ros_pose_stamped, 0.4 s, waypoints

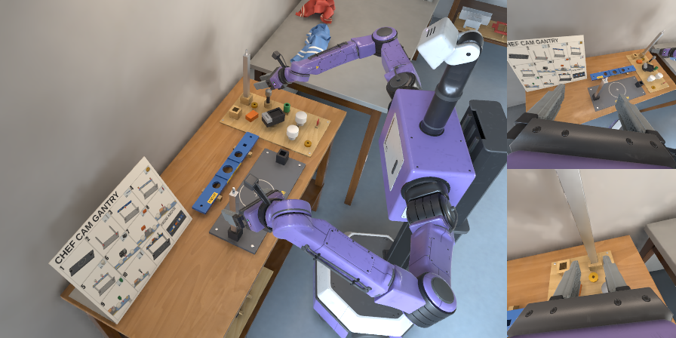R 566 -503 106, 74 -33 -59, -41 -91 0, 42. L 550 315 407, 51 -57 -64, -75 -67 0, 94. Camera 488 899 1269, 5 -63 -78, -100 -9 1
right_pose: {position: {x: 0.5662, y: -0.5028, z: 0.1058}, orientation: {x: 0.871, y: -0.189, z: 0.443, w: 0.095}}
right_gripper: {position: 0.0424}
left_pose: {position: {x: 0.5496, y: 0.3147, z: 0.4070}, orientation: {x: 0.828, y: -0.370, z: 0.385, w: 0.172}}
left_gripper: {position: 0.0940}

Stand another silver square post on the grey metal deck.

right_pose: {position: {x: 0.5987, y: -0.5196, z: 0.0819}, orientation: {x: 0.875, y: -0.167, z: 0.446, w: 0.085}}
left_pose: {position: {x: 0.5496, y: 0.3148, z: 0.4069}, orientation: {x: 0.828, y: -0.369, z: 0.385, w: 0.172}}
